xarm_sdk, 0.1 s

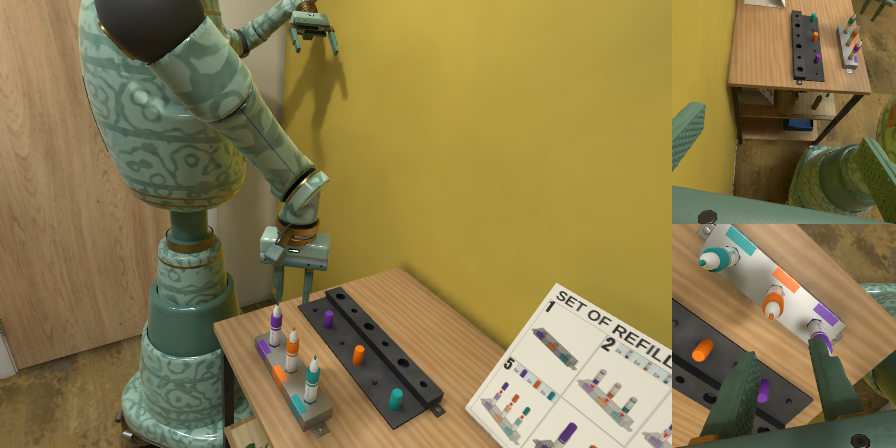R 221 -456 204, 1 -1 -100, -96 29 -1, 36. L 361 243 564, 16 -75 -64, -98 -18 -3, 110. Base. Camera 121 -985 636, 26 85 -46, 97 -23 12
right.set_servo_cartesian([220.8, -455.9, 204.1, -179.2, -0.1, -106.8])
right.set_gripper_position(281)
left.set_servo_cartesian([361.3, 243.4, 563.9, -177.2, -49.9, -81.5])
left.set_gripper_position(850)
base.move(0.0, 0.0, 0.0)

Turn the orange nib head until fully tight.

right.set_servo_cartesian([225.6, -469.6, 176.8, -178.9, 0.3, -97.3])
left.set_servo_cartesian([361.5, 243.0, 563.9, -177.2, -49.9, -81.5])
